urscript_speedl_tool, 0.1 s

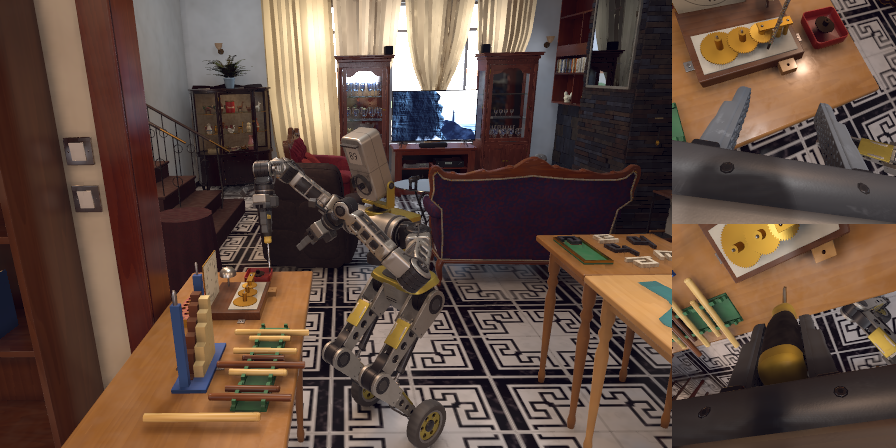R -251 512 1638, 4 97 -25, 22 24 94, 29. L -106 535 1546, -62 68 40, 55 0 84, 60. Base. Camera 1553, -1 29 96, 100 2 0

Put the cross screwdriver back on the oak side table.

speedl(in_tool([-0.217, -0.060, 0.047, 0.62, -0.48, -1.29]), a=5) # right
rq_move(211) # right
speedl(in_tool([0.084, -0.028, -0.154, -1.00, -0.28, 0.77]), a=5) # left
rq_move(116) # left
set_base([0.000, 0.000, 0.00])
